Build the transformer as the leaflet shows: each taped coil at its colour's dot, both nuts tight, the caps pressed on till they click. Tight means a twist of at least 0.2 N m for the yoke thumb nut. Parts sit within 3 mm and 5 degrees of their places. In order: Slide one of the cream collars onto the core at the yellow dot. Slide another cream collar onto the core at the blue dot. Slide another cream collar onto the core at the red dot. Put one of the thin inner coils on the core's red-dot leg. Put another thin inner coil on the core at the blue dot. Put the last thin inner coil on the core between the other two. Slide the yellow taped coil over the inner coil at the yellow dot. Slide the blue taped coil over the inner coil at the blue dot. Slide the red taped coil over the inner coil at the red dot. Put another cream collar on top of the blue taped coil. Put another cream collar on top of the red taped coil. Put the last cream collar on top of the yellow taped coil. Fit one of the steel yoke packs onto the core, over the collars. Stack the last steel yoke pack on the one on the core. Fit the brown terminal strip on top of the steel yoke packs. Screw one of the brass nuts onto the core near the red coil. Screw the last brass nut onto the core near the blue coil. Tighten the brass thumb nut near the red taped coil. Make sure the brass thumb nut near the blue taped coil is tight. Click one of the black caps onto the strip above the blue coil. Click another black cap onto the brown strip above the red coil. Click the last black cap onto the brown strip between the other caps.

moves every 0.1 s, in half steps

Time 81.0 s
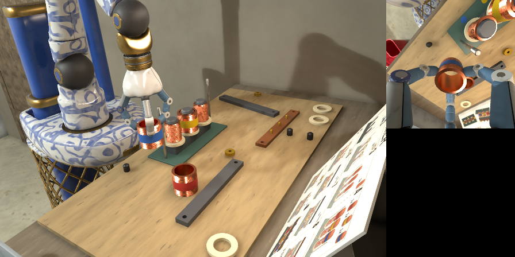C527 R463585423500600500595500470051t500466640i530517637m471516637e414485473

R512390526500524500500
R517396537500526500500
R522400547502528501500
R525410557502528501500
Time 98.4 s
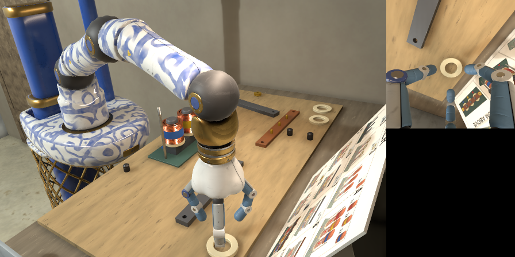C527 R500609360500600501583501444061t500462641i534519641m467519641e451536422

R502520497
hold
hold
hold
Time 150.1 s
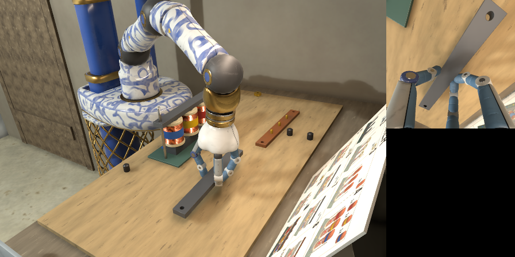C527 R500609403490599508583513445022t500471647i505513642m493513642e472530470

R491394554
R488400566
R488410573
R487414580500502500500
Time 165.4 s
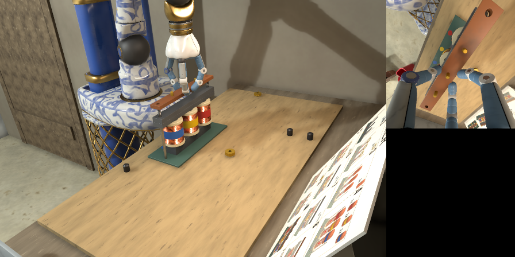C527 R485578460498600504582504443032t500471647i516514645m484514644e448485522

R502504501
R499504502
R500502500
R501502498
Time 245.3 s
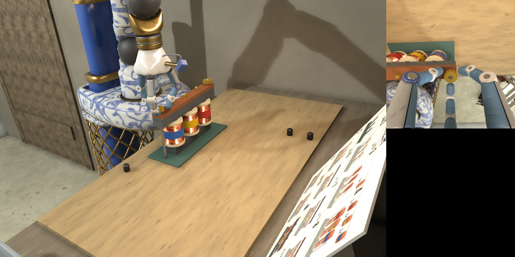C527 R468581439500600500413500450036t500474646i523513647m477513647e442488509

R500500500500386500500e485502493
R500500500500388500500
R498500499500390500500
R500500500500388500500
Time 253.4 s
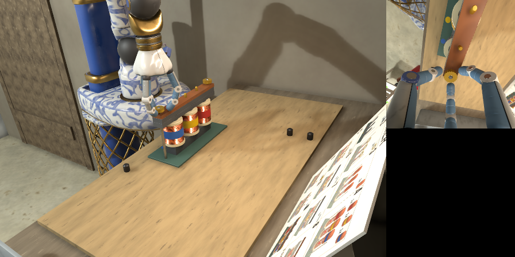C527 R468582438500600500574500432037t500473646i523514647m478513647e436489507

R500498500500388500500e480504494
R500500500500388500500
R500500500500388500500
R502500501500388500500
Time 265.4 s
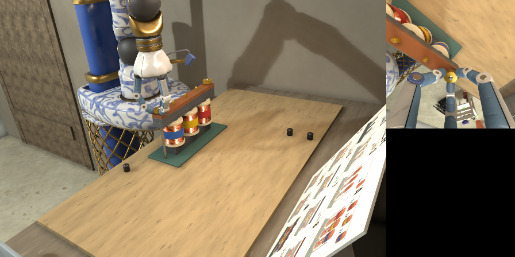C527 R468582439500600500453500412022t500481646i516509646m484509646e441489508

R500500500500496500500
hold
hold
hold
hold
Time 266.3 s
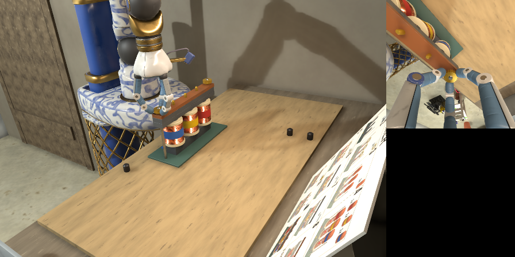C527 R468582439500600500472500404024t500480647i517511646m482508647e440489508

R500498500500434500500t500499500i502500500m499502500
R500500500500422500500t500498499i502501499m498502499
R500500500501446498500t500495499i505502499m496503499
Rt500495500i504502500m496503500
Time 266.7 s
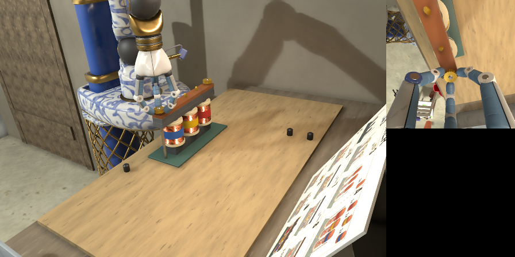C527 R468582439500600500517500401030t500477646i519512646m480511646e439489508

R500500500500498500500
R500500500
Rt500503500i499499500m502499500
R500502500t500505500i497498500m504498500
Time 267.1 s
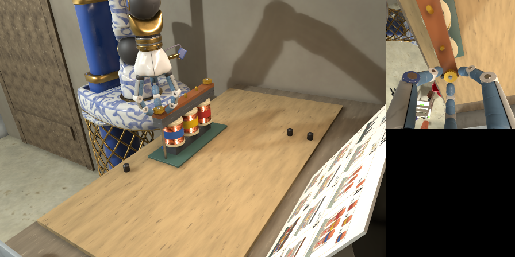C527 R468582439500600500518500402036t500474647i522513646m477513646e439489507

Rt500505500
R500502500500502500500t500505500i497498500m504498500
Rt500505500i497498500m504498500
R500500500500502500500t500501500i497498500m504498500
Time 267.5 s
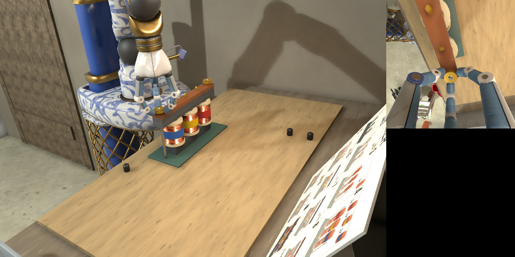C527 R468582439500600500517500402026t500480647i519511646m482510646e439489507

R500500500500506500500i497498500m500501500
R500500500500528500500t500503499i500499500m501499499
R500500500500550500500t500511496i491495496m511494495
R500500500500562500500t500516493i483491491m518489490
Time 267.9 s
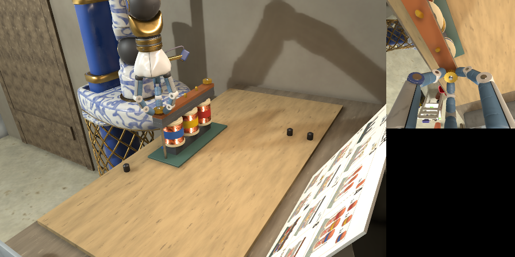C527 R468582439500600500503500400024t500480647i518509647m483510646e440489508

R501500498500564500500t500516493i481492490m517488490
R501500498500558500500t500517492i479491488m518486489
R501498498499546502500t500519490i477491486m520485487
R501498498499538502500t500521489i475489485m522484485
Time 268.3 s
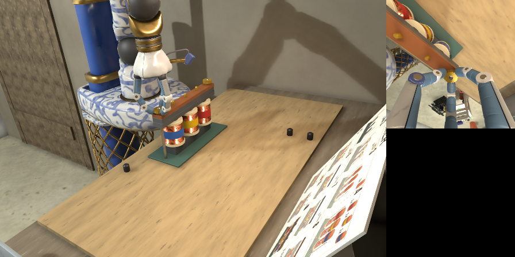C527 R468582439500600501458500409021t500482647i517508646m485510646e441488508

R501498498500534500500i475490485
R499498497500532500500m522484485
R498498499500532500500m522483485
R500498500500534500500
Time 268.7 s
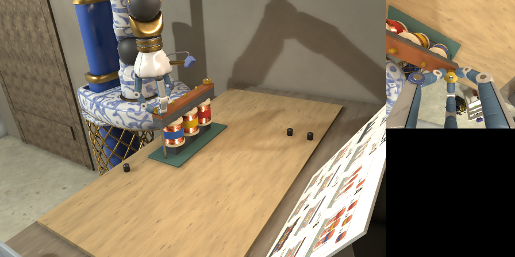C527 R468582439500600501437501422021t500482647i517509646m484510646e442488508

R500498500500534500500
R498498499497532501500
R498498499497532501500e496500500
R498498499500532500500
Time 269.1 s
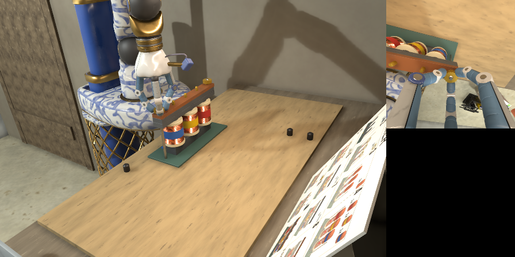C527 R468582439500600500420500439021t500482647i517509646m484510646e442488508

R499498497500532500500
R500498500500532500500
R498498499500532500500i474491485m521483485
R498498499500524500500
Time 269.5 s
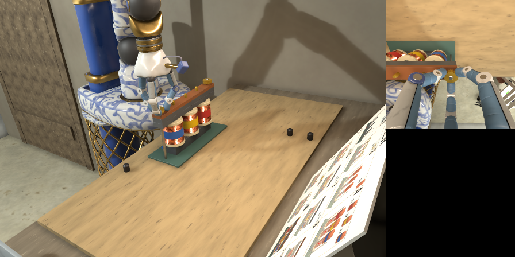C527 R468582439500600501410500457021t500482647i517508646m485510646e442488508

R498498499499516502500
R498498499499512502500
R498498499500512500500
R498498499500512500500
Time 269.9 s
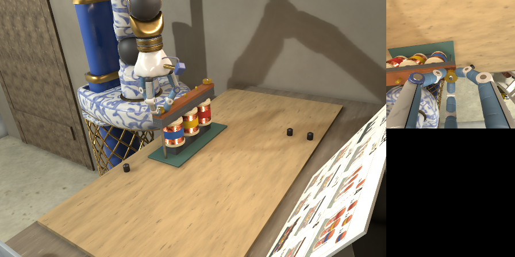C527 R468582439500600500405500468021t500482647i517509646m485510646e443488508

R498498499500512500500i474491485m521481485
R498498499500510500500
R498498499500510500500
R498498499500512500500
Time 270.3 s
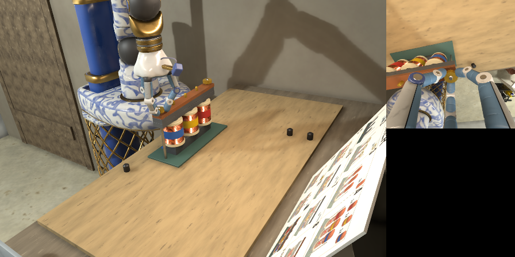C527 R468582439500600501403500476021t500482647i517509646m484510646e443488508

R498498499499512502500
R498498499499512502500
R498498499500512500500
R498498499500518500500
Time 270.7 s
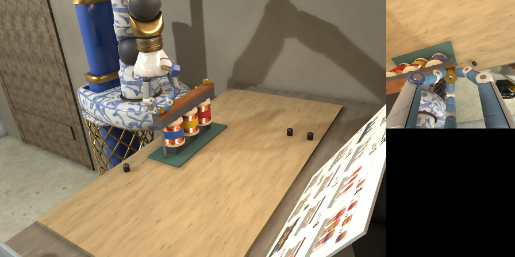C527 R468582439500600501401500485021t500482647i517509646m484510646e443488508

R498498499500520500500i474492485m521481485
R498498499500514500500
hold
hold
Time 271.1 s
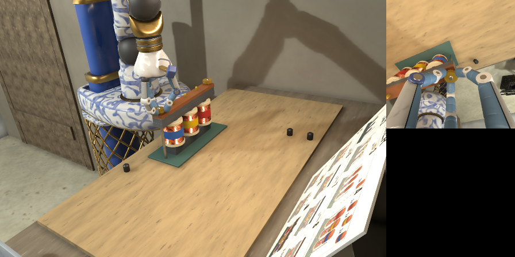C527 R468582439500600501400500494021t500482647i517509646m484510646e443488508

R498496499t500516492i481492489m517487489
R498494499500494500500t500505498i493498497m506495497
R498494499500464500500t500499500i500501500m500501500
R500494500498432499500t500499500i501501500m499500500
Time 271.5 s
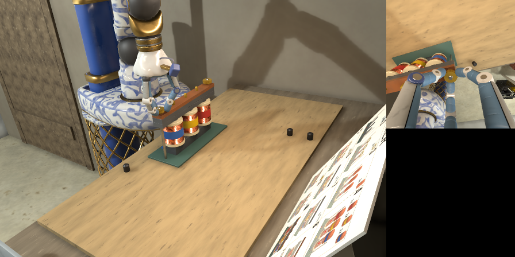C527 R468582438500600501403500476024t500480647i517510646m482510647e443488508

R500496500498418499500t500499500i502501500m499501500
R499498502500420500500t500499500i502501500m499501500
R500500500500448500500t500494499i505502500m496503499
R500500500t500493499i504503500
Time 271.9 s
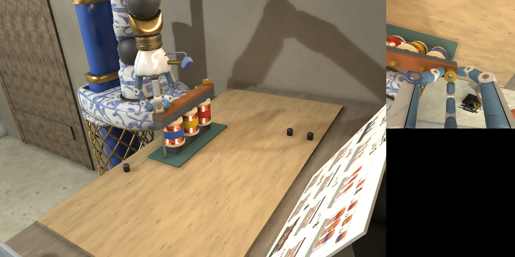C527 R468581438500600500423500436029t500478647i520511646m481511646e442488509

Rt500495499m496502500
Rt500499500
Rt500503500i498499500m501499500
R500502500t500504500i497498500m503498500
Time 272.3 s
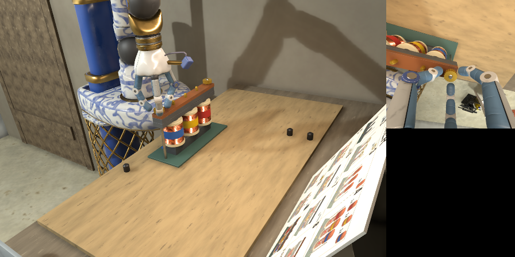C527 R468581438500600500424500435035t500475646i522513646m478513646e442488509

R500504500t500504500m504498500
R500504500502502501500t500504500i497498500m503498500
Rt500504500i497498500m504498500
R500500500500502500500t500504500i497498500m504498500
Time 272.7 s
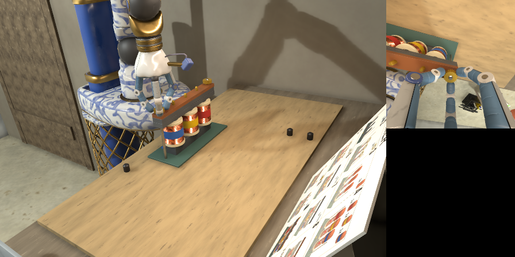C527 R468582438500600501423500436026t500479646i518510646m482511646e442488508

R500500500498506499500t500504500i497498500m504498500
R500500500500528500500t500501500i499500500m500499500
R500500500500550500500t500508496i490495495m509494495
R500500500500562500500t500515492i481490489m518488489
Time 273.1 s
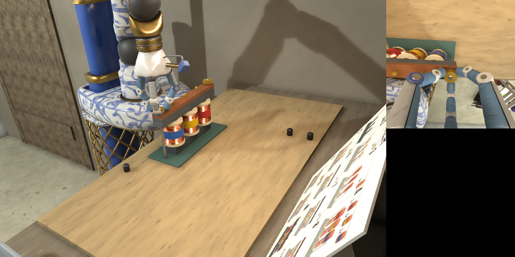C527 R468582439500600500410500457023t500481646i518509646m484511646e443488508

R500500500499564502500t500520489i475487484m525484483
R500498500499556502500t500516492i478491488m520486487
R500498500500546500500t500512495i482495492m514487491
R498498499500538500500t500513494i480497491m514484490
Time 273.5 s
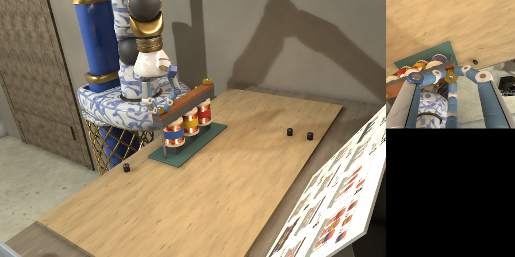C527 R468582439500600501400500495021t500482646i518505645m487513646e444488509

R498498499500534500500t500515492i477497488m515481488
R500498500500532500500t500518491i474496487m517479486
R500498500500532500500t500519490i474496486m517478485e496500500
R501498503500524500500i475498487m517476484
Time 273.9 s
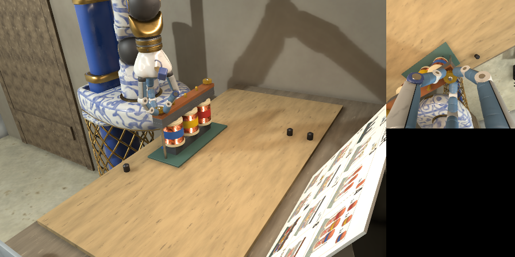C527 R468582438500600501402500518020t500482646i516503644m487515645e444488509

R501498503500516500500i475499488m516475485
R501498503500512500500i475500488m516474485
R501498503500512500500i474501488m515473484
R501498503500512500500
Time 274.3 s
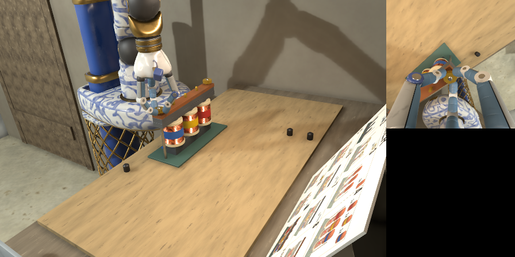C527 R468582438500600500404500526020t500482646i516504644m487514646e444488508

R501498503500512500500i474502488m515471484
R502498504500512500500
R502498504500510500500t501519490i475504488m514470483
R502498504500510500500
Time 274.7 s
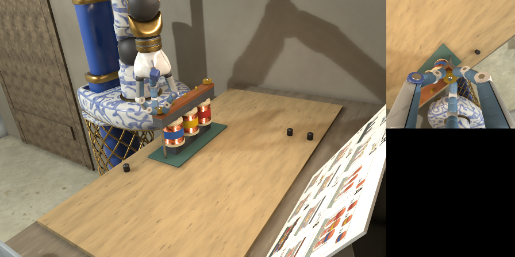C527 R468582438500600500406500533020t500482646i515504644m486514646e444488509

R502498504500512500500t501519490i475505489m514469483
R502500501500498500500
hold
R501498503
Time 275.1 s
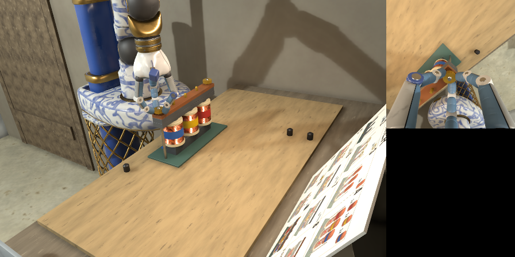C527 R467582438500600500406500533021t500481646i504516642m484511646e444488508

Rt501519490i484493491
R503500499i499488499
R498500499500498500500t500515492i502492501m516494491
R497498501500484500500t500504498i501497500m494506505
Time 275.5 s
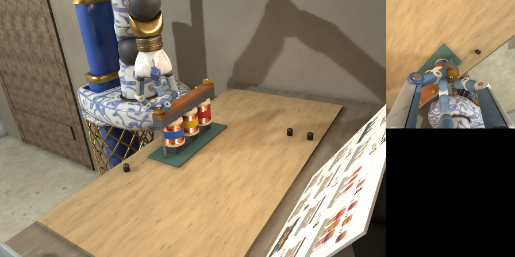C527 R468582438500600500405500532018t500483645i496519639m491488636e444488509

R497496501500470500500t500498501i502499500m489514509
R496494500500462500500t500497501i503499500m489514509
R497494501500462500500t500496500i503499500m490514508
R497496501500464500500t500496500i503501500m491513506
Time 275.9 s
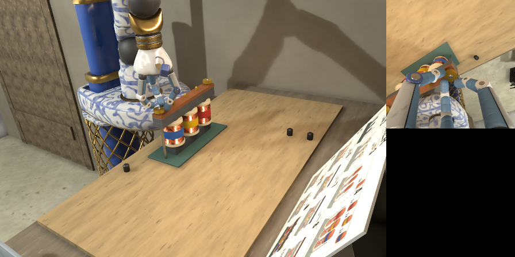C527 R468581438500600500400500507023t500479646i498518639m481498644e444488509

R497496501500466500500t500494500i509502502m493513503
R500492500500478500500t500494501i517500506m495512502
R500486500i517500506m497509501
R500472500i515498505m499506501
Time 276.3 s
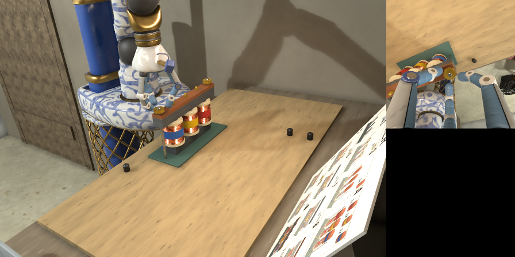C527 R468578438500600500400500494035t500473647i515518644m475511646e443488510

R501458503500498500500t500499500i510497503
R508456510500482500500i507497502
R514462519500460500500i504498501m500501500
R517472525500432500500
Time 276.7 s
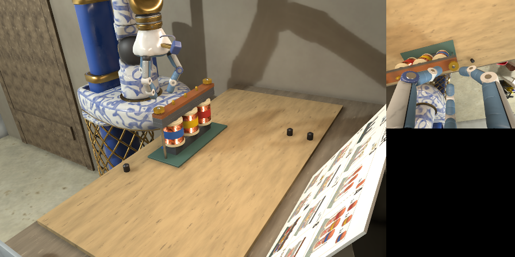C527 R470570441500600500404500474039t500472647i523514647m475513646e443487514

R519480529502408501500
R521486530502398501500i501500500
R521490530500396500500
R520492532501396498500
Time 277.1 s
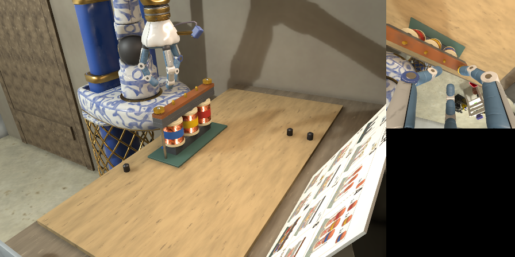C527 R474567447500600499447499415040t500472647i524514647m475514646e443485519

R520494532503396499500
R523496531502396501500
R523496531500396500500
R522496533500396500500
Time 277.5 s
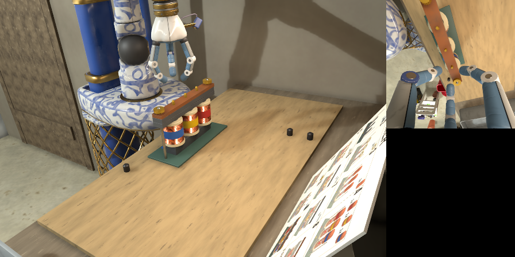C527 R479566454500600499521499402040t500472647i524514647m475514646e443484524

R522498533502396501500
R523498531503394499500
R523500531501398498500
R520502532500398500500
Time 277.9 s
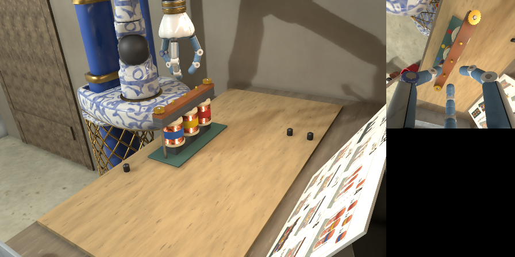C527 R483566461500600500583500445040t500472647i524514647m475514646e443484528

R522502533500396500500
R523502531502396501500
R523502531500396500500
R522504533500396500500
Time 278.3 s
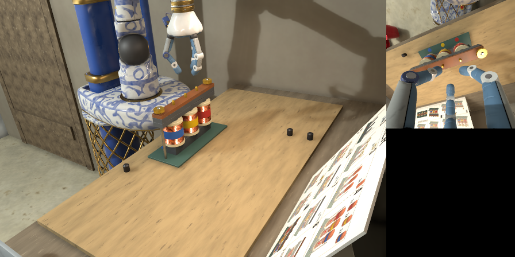C527 R488567468500600499598500518040t500472647i524514647m475514646e443483532

R522506533502396501500
R523506531502394501500
R521508530500398500500
R520510532500396500500
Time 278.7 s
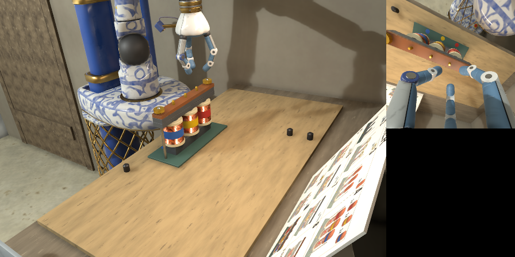C527 R493569475500600500558501582040t500472647i524514647m475514646e444483534

R520510532500396500500
R521512530501396498500
R521514530501396498500
R519518526500396500500
